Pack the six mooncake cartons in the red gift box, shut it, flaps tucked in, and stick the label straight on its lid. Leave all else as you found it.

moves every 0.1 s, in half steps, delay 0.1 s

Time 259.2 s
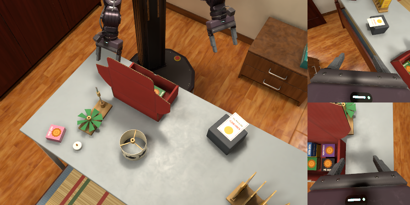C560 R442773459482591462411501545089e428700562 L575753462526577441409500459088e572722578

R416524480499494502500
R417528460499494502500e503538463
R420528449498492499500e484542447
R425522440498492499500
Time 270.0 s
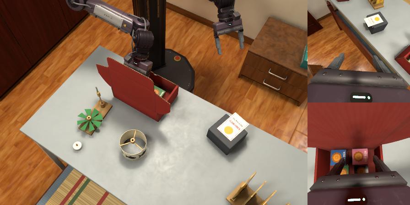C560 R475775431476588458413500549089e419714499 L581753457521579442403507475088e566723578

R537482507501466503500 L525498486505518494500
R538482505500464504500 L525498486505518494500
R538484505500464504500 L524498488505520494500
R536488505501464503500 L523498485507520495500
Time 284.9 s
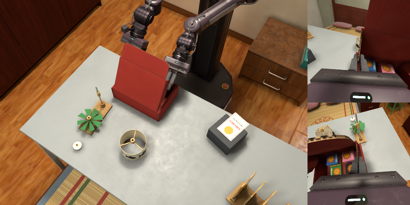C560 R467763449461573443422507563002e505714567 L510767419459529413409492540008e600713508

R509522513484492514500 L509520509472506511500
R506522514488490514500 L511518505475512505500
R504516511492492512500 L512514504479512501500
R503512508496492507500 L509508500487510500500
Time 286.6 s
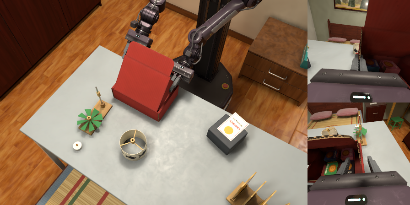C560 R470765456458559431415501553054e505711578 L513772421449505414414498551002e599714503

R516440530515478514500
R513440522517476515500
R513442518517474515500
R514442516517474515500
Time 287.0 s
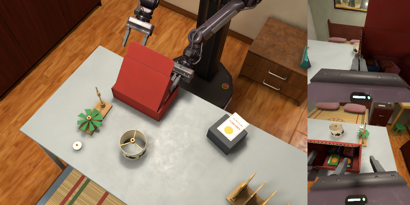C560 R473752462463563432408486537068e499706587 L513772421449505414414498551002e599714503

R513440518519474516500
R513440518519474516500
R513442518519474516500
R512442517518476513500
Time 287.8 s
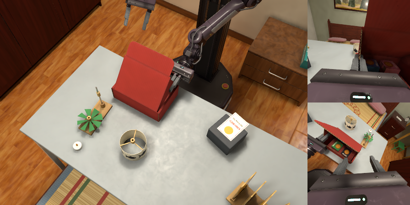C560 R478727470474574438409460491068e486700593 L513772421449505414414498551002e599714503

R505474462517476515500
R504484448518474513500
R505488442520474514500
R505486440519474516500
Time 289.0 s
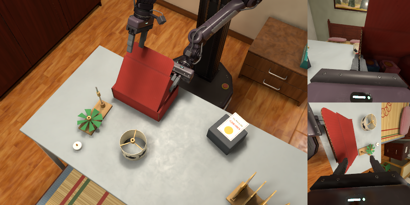C560 R480729440476588459450452428068e492713547 L513772421449505414414498551002e599714503

R513524506503492504500
R517524520
R516526526500500500500
R514528525
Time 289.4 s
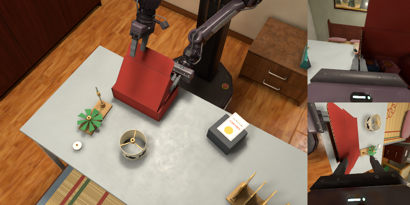C560 R482735442476588460454453425068e489712548 L513772421449505414414498551002e599714503

R513534522503500499500
R512542521 L500498500
R510548516503500499500
R507548513503500499500
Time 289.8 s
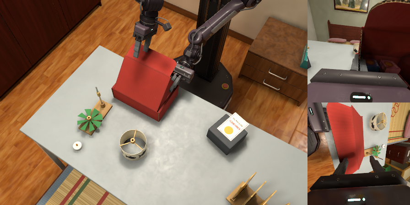C560 R484742446476589461454454424068e486711554 L513772421449504414414498551002e598714503

R504546506504500497500
R501546503505500498500
R497540496509500496500
R496536491515500492500
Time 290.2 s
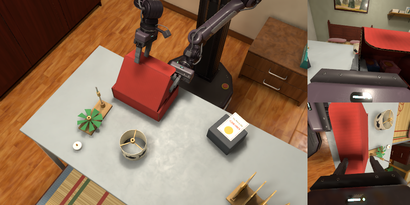C560 R484752446477590463453457423068e483710555 L513772421449504414414498551002e598714503

R492534489521500488500
R491530487525500486500
R491528487526500484500
R492524485526500484500
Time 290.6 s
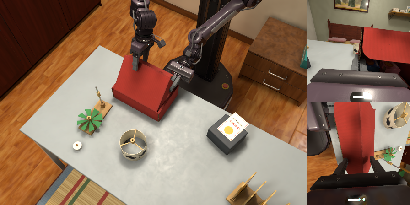C560 R482758443487597479450475417068e494713545 L513772421449505414414498551002e598714503

R492522485523502485500
R494518486521502486500
R496512489516500490500
R497506492510500494500
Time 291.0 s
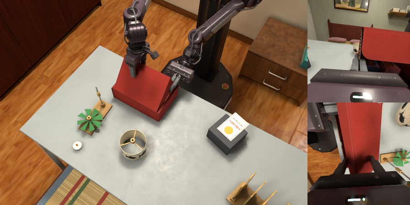C560 R480763440498600497448496415069e501710530 L513772421449505414414498551002e599714503

R499502497504500496500
hold
hold
R501498498497500501497 L501498503500500500512
R501498498497500501496
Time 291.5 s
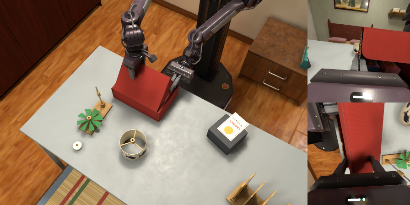C560 R480763440501600501448501415069e501708525 L513772420449505414414498551002e599714503

hold
hold
R502500501
hold
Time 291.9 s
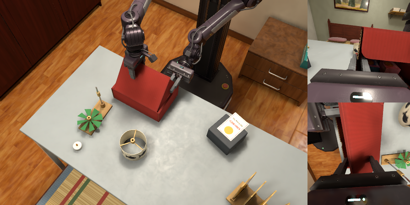C560 R480763439500600500448500415066e501708525 L513772421449506414414498551014e599714503

L505500503500500500516
L512498515
R502500501500500500503 L523496530498502499500
L539496547496504496500
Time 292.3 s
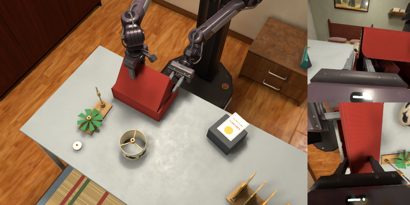C560 R480763439500600500448500415066e501708526 L514772422449506414414498551030e600714504

L554494556493506492500
R503504504496502504500 L562492542488510487500
R504510506489502508500 L563492522484514483500
R505520512481500511500 L563494507481514479500
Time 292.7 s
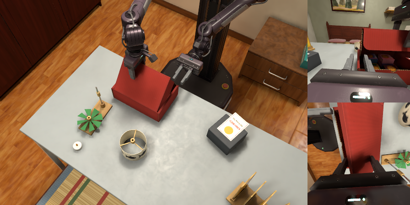C560 R480764440499600499448499415069e500709526 L524771432445505416417506555030e613712509

R506528514475500514497 L563494505480516477500
R508532515473500518509 L563492503479516476500
R508534515473500518500 L563494503479516476500
R507536513474498516500 L562496497480516477500
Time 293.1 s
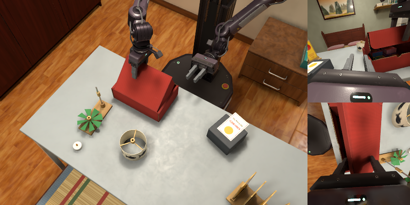C560 R482768442488598482449478417069e494712540 L539770433436503423427529562030e630708504

R505534512475498514500 L558498491480516477500
R504528509481500511500 L555502480479516478500
R504518506488500505500 L554508473479516478500
R502508505500500500500 L554510469479516476500
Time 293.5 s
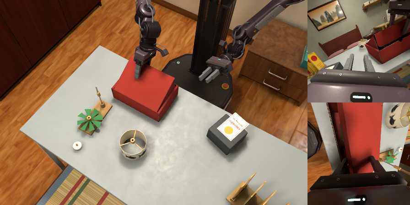C560 R483775444478591464453458423069e480709551 L552769431428504431442550564030e643703497

R502502505512500495523 L552508468480516477500
R502498505521500488500 L552508468480516477500
R501490503526500484500 L553508466479516476500
R504492506524500483500 L553510466480516477500
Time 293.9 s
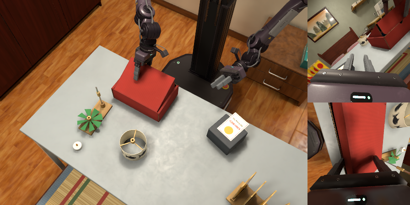C560 R483775444482595472451467419093e487711547 L565772423420508441463571560030e651696485

R505496512522500487500 L552510468480516477500
R508500515519500489500 L552510468479516474500
R511504519516500490500 L552510468480516477500
R510514521513500491500 L548510466480516477500
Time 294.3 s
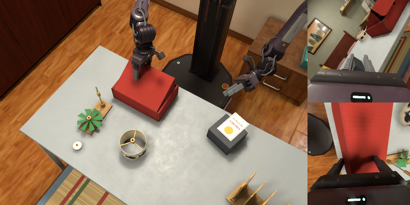C560 R484774445491599486448483416094e494712542 L575774415416515448482584552030e654692478

R507520517510500494500 L544508462480516477500
R504524513507500495500 L540508455479516476500
R502526510506500496500 L538510452479516474500
R500524509 L536508451481514475500
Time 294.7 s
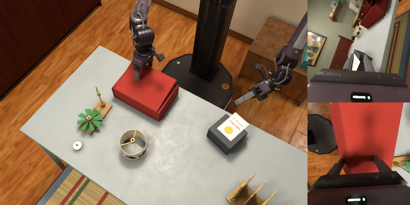C560 R486777448496600492448491415093e497712540 L586777406413522456504592539030e655689470

R501520507 L535508453482514478500
R499516506 L526506466486512484500
R499512506 L516502477490508488500
R499510506 L507502490
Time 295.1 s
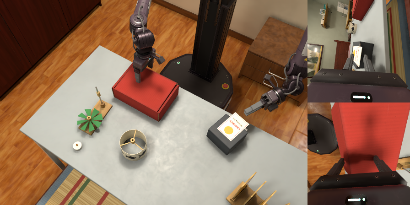C560 R486781448496600493448492415092e496712539 L593779396413531462522594525030e653686463

hold
hold
L499498502498500499500
hold
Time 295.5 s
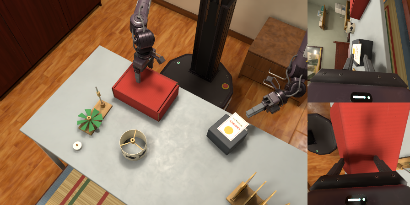C560 R486781448496600493448491415092e496712539 L594779394413533462525594523030e653686462

L499498502
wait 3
L496496503
hold
hold
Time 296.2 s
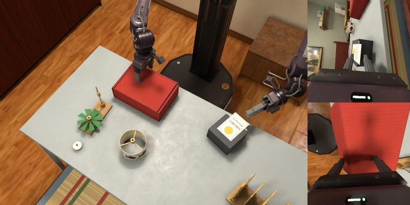C560 R486781448496600493448491415092e496712539 L594779395413533462526594522030e653686462

hold
R499502506 L503500499500502500500
R499494506 L504502497
R500480504 L492504494500502500500
R499468502501500498460 L478508491
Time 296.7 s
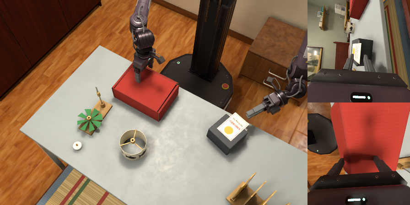C560 R486781449496600494448493415092e497712539 L594780394413533463526594522030e651687461

R495466497500500500460 L471510490
R488468492497500501460 L473510491
R477470479496500500500 L480506495
R466474470494500499500 L488502496500500500470
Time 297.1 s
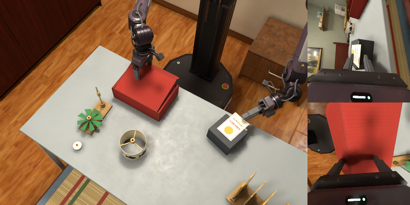C560 R485774448496600493448492415093e498712539 L589782391413532464526594522030e648690460

R460478464491500500460
R460480464488500501460 L499498502
R460478464488498501460 L498490504
R460478464490500502460 L500478504
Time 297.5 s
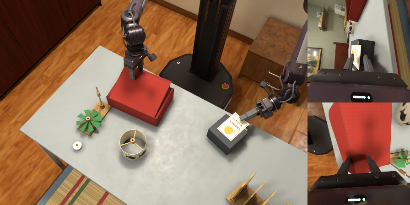C560 R477769440496599487448487416053e496711533 L588783390413532464526594522022e647690459

R461478462490500502460 L501464503
R462480468491500500464 L502454505
R471484474491500500500 L496438503
R481488484 L488434505
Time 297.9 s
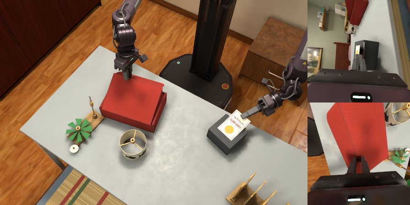C560 R468765432496598481448482416013e492708528 L588776391413533463526594522000e653684459

R489494495497500501500 L464442513500498500500e522452482
L438454520500496500500e512466486
L419464528500494500500e504488496
L407474538500492500500e496504498
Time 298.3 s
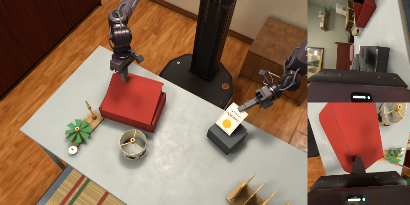C560 R466763429496598478449480417000e491707526 L580764393414533462526594523000e659673456

L402482545499492502500
L402482545499492502500
L403482545500490500500
L405482546498490499500
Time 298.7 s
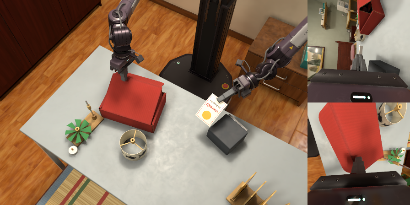C560 R466764429496598478449479417000e491707526 L559759401416532457524594524000e657676457

L402484547500492500500
L403484545500492500500
L405488546500492500500
L406494549500492500500
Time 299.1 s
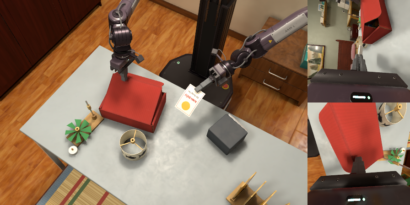C560 R466763429496598478449479417000e491707526 L537756411419533451522594526000e651686460

L409504553500492500500
L410512553500490500500
L409518557500492500500e419560533
L410520558500492500500e414554533
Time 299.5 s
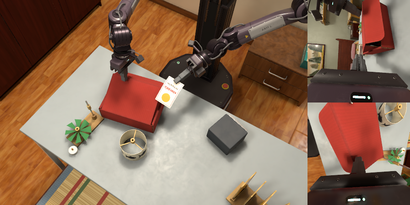C560 R466763429496598478449479417000e491707526 L516757422423533445520594528000e637700466

L411518556498492499500
L418518553500492500500
L437512540500492500500
R501498503 L461508529
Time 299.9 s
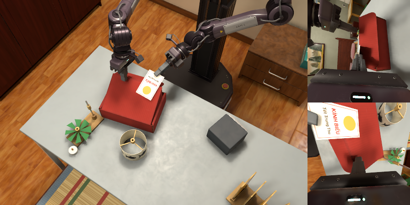C560 R466764429496598478449479417000e491707526 L497761433426532441518594528000e618711475

L481504515
hold
hold
hold
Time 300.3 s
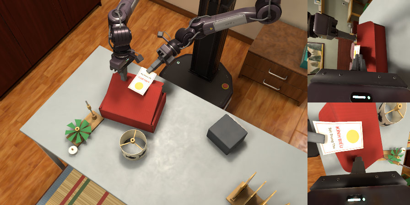C560 R466763429496598478449479417000e491707526 L491763437428532439518594529000e611713478

hold
hold
L504500502
hold
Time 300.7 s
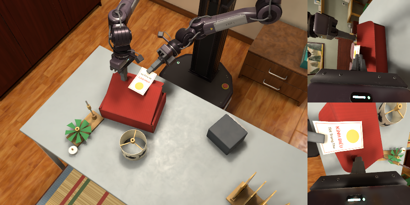C560 R466764429496598478449479417000e491707526 L491763437427533439518594529000e612713478

L504500502
hold
hold
hold
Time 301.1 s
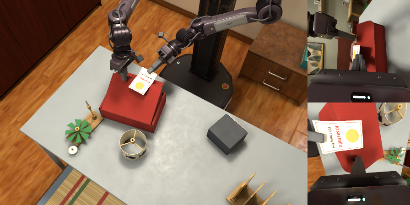C560 R466763429496598478449479417000e491707526 L491763437427533439518594529000e612713478

L502494501
L500488500
L498482499
L499478497
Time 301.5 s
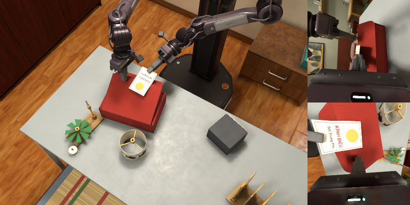C560 R466763429496598478449479417000e491707526 L491761437427533439518594529000e612713478

L499476497
L499474497
L499474497
L499476497
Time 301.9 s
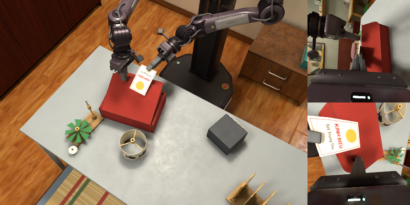C560 R466763429496598478449479417000e491707526 L491756436427533439518594529000e613712477

L498482499
L498486499
hold
hold
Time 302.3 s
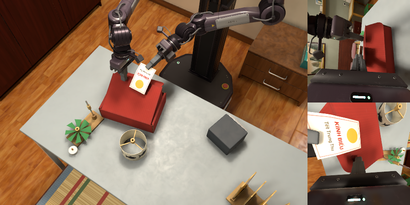C560 R466763429496598478449479417000e491707526 L490753435427533439518594529000e614712476

hold
R501490503500500500540 L504492502
R501480503500500500540 L509484500
R504466502500500500540 L514474498
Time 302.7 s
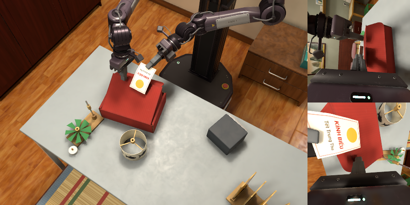C560 R466762429496598478449479417000e491707526 L491752435427533439518594529000e614712476

R504460504497500501540 L522472496
R511466510494498504540 L532478489500502500500
R518480518489494508540 L542486483
R524492523486492511540 L548492480500504500500
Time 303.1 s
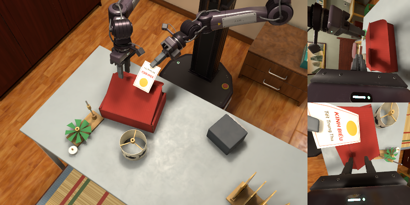C560 R467755430494597475450475417042e494708527 L496747433427533440519594529000e620710474

R530500529482492513540 L551496479500506500500
R534502530479490514528 L552498477
R533502532479490514500 L552498477499504502500
R532504530480490512500 L551498479499506502500
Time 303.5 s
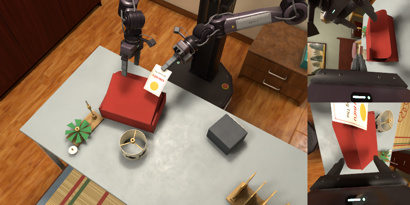C560 R474755436487591461459459418092e490712543 L508746428425533442520594528000e632705469

R532504530480490512500 L552498477500504500500
R533506528482492513500e442474558 L553498475500504500500
R529508523483492512500 L552498477500506500500
R516518508487494507500 L552498477
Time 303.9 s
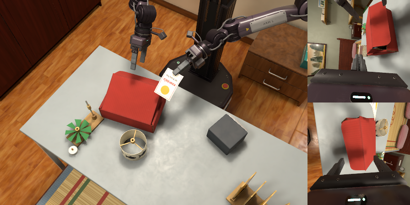C560 R481756442481583448470444423092e477708559 L519746422423533445520594527000e642697465

R503528490494496504500 L554500478498504499500
R495534479 L552498477498506499500e532456476
R494536477 L552498477500506500500
R492532476 L551498479500504500500
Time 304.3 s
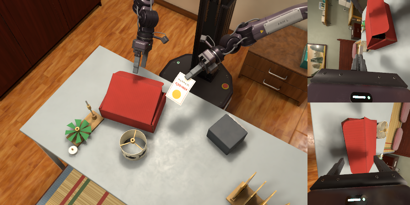C560 R481763440480580444473440425092e473706559 L531746417421533448522594526000e650688461

R492528480499500502500 L548498480500504500500
R494524486 L537498485
R496520491 L524498492500502500500
R496512494 L513496497
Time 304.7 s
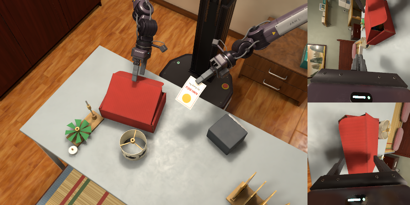C560 R480769435479580444473440425092e474706554 L540746413420533450522594526000e656679458

R498506495
R498504499
hold
hold
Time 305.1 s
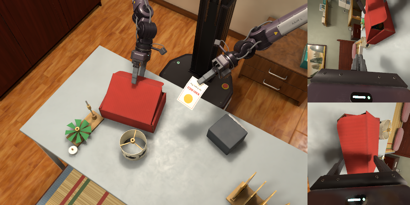C560 R479771434479580443473440425092e475707552 L541746412419533451522594526000e657678458

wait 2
R498498504 L498500504
R497498505
L498498504
hold
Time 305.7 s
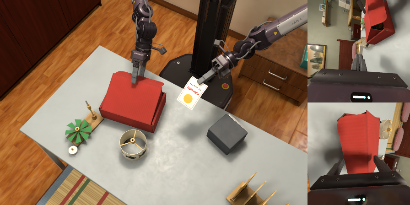C560 R479771434479580444473440425092e475706552 L541746412419533451522594526000e657678458

hold
hold
R497502496504500497500
R497502492509498496500
R496498491
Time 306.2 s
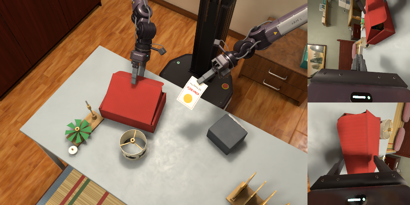C560 R479771434481581445473442423092e475707552 L541746412419533451522594526000e657678458

R496496491503500499500
R496496491503500499500
R495494488503500499500
R495496488504500497500
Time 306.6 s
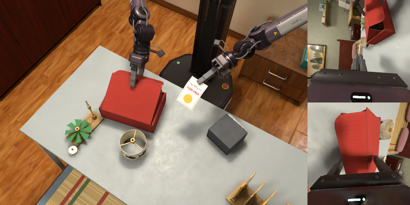C560 R478771431482583448473445421092e476707548 L541746412419533451522594526000e657678458

R494498486505500498500
R494500486508500497500
R494500486508500497500
R494504486511500496500
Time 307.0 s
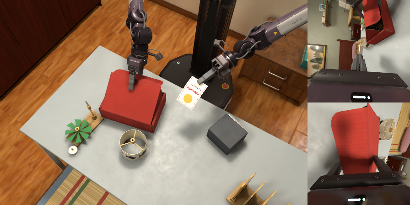C560 R477771427483586452472449419093e478707543 L541746412419533451522594526000e657678458

R493508487513500496500
R493510487513500496500
R493514487513500496500
R493518487513500496500
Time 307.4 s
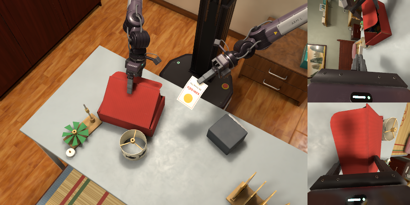C560 R476771424485590458471455415096e480707536 L541746412419533451522594526000e657678458

R492518489513500496500
R493518492516500495500
R494520495519500494493
R496520498517500493500
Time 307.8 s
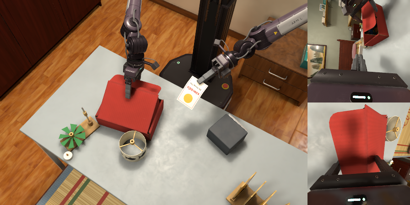C560 R474772420487592463470460413099e482705529 L541746413419533451522594526000e657678458

R497518501516500495500
hold
hold
hold
